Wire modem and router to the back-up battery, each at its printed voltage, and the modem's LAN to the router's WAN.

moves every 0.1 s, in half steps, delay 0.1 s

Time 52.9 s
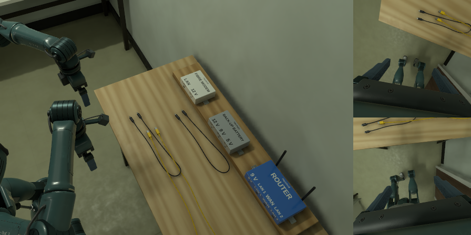C556 R434719360501600500557500418110e436677287 L416731427500600500557500418110e349688461

hold
B503499499
B509496498
B519492496
B528487494
B537483492
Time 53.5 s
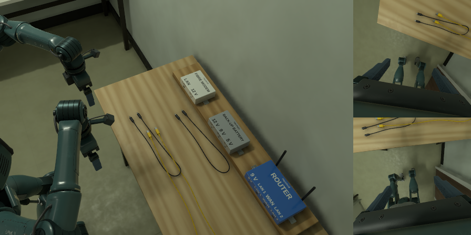C556 R440718361501600500557499418110e440677287 L422731428501600500556500417110e354688462

B544480490
B550478489
B554476488
B558474487
B561472486
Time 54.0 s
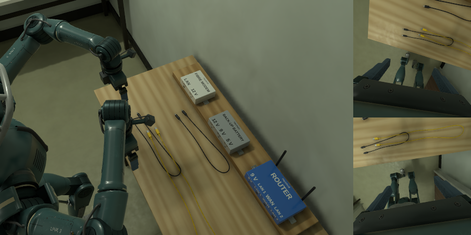C556 R472719361501600500553499415110e471677288 L458731429500600500552500415110e394688466

B562472486
B560473487
B558474487
B554475488
B549477489
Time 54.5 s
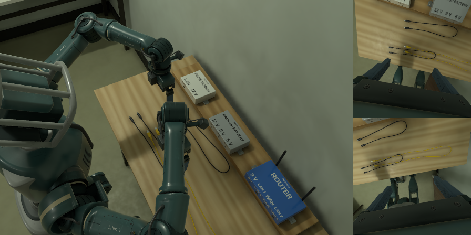C556 R505719360501600500549500413110e497677287 L494731429500600500548500412110e427688469

B543481490
B536484492
B528488494
B519492496
B509496498
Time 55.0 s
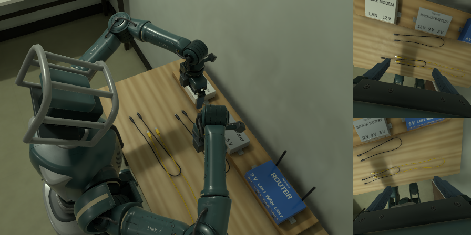C556 R529719359500600500546500411110e520677286 L520731427500600500545500411110e458688470

hold
hold
hold
hold
hold
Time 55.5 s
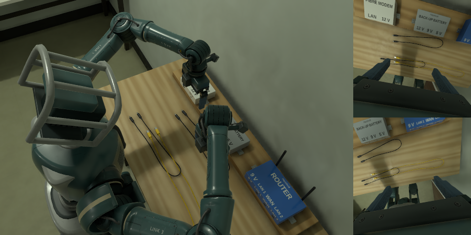C556 R528719359500600500546500411110e521677286 L520731427500600500545500411110e458688470

hold
R502504499500500500460 L499504503500498500460
R509522494500500500460 L496524510500488500460
R517544489500500500460 L491546521500474500460
R526568485500500500460 L486570534500452500460
R534586482500500500460e511538480 L481590544500434500460
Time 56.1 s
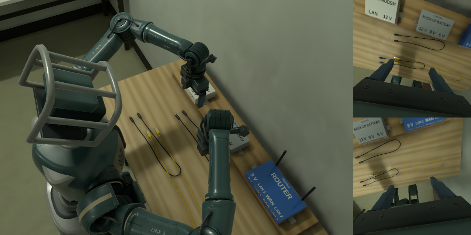C556 R531725357501600500546500411083e523682283 L519738430501600500557500418083e455692474

R538596478500500500460e510542477 L481600549500420500460
R538596476500500500460e511544478 L478600548500412500460
R538598476e510546481 L478600548500408500500
R537596479e508542484 L478600548500406500500
R536588481502500499500e506536489 L479600545500408500500
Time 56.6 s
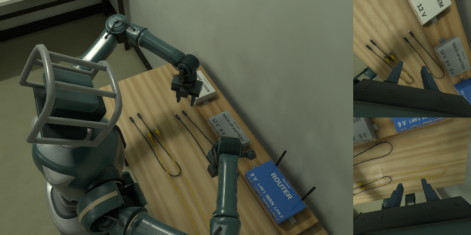C556 R541749352500600499546500411043e525692279 L514762442500600500597500475043e449700481

R532576483 L481600542500414500500
R524562486 L484594539500426500500
R519550488 L487584531500438500500
R513536490 L489572522500456500500
R509522494500500500500 L495558513502474499500e506520498
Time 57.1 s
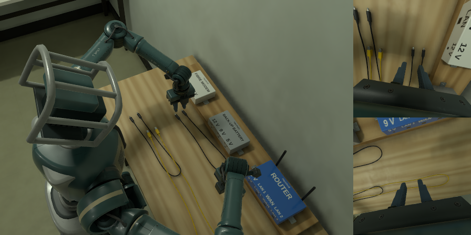C556 R549770347500600500546500411030e527701277 L509791454500600500586500552030e444713486

R506510498e502498504 L498542505502488499500
R502502499e501490502 L500526500500496500500
Re501494502 L500512500
hold
hold
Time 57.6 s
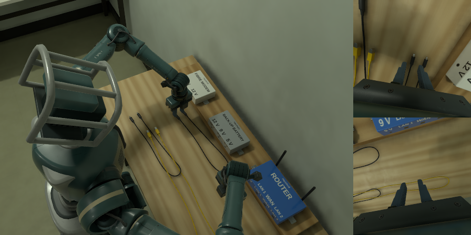C556 R549772346500600500546500411030e527701277 L508799455500600500581500559030e446715485

hold
hold
hold
L500516500500500500491
L500532500
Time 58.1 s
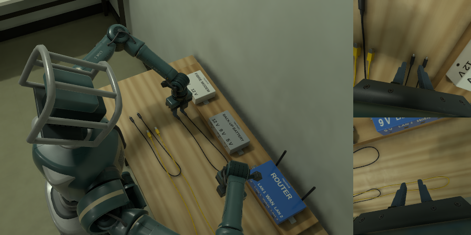C556 R549772346500600500546500411030e527701277 L508799455500600500581500559030e446715485

L500536500
L501532502
L501524502
L500516500
hold
